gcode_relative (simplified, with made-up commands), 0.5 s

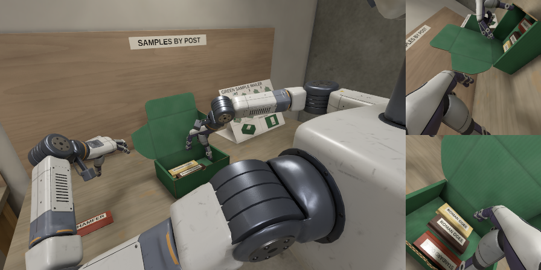R 574 162 104, 1 1 -100, 86 50 2, 96, tips 15 -12 123, 23 106 124, 6 107 125, -10 40 66, -21 39 60. L 565 477 139, 52 -2 -85, -51 79 -33, 96, tips 15 12 123, 23 -106 124, 6 -106 126, -10 -40 66, -21 -39 60. Base. Camera -99 332 508, 87 -25 -43, -29 -96 -5

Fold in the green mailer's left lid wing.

T1 G91 G1 X5.6 Y3.3 Z-70.9 A-0.1 B0.3 C-0.1 S96.0
T2 G91 G1 X25.8 Y-24.1 Z-6.0 A0.1 B-0.6 C0.4 S96.0
